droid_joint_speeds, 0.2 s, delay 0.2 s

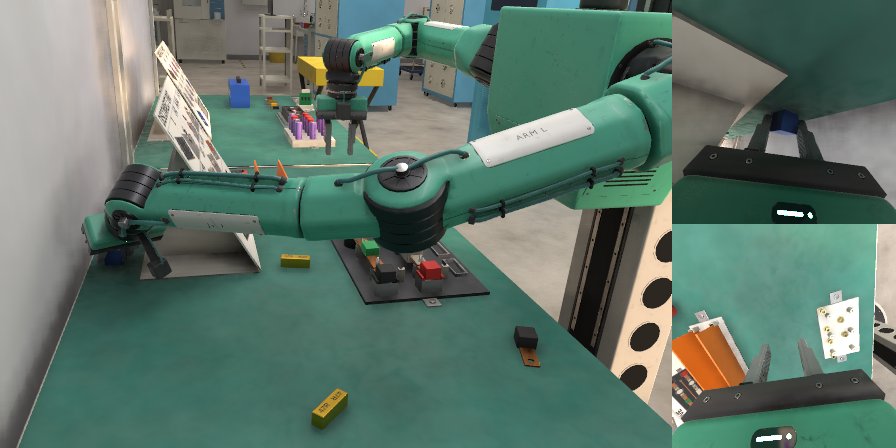R joints 118 85 -121 134 -91 86 -35, 382 -386 907, 0 0 -100, -99 11 0, 40. L joints 70 0 -67 33 94 -50 -49, 843 -76 820, 30 -66 -69, 91 42 0, 37. Torso joints 571. Base. Camera 693 830 1229, -23 -90 -38, -97 23 4

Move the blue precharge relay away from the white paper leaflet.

[0.00, 0.00, 0.00, 0.00, 0.00, 0.00, 0.00, 0.63, -0.03, 0.51, -0.18, 0.75, 0.02, 0.02, 0.35, 1.00, 0.000, 0.000, 0.000, 0.00]
